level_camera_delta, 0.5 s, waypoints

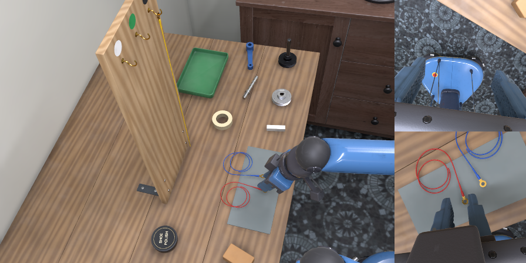R 68 1021 510, -42 89 18, 53 8 85, 24. L 114 924 192, -2 100 2, -2 -2 100, 94. Base. Camera 1905, -10 83 55, 99 11 0

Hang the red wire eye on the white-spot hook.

R493518501511481500498 L500500500 B500500500
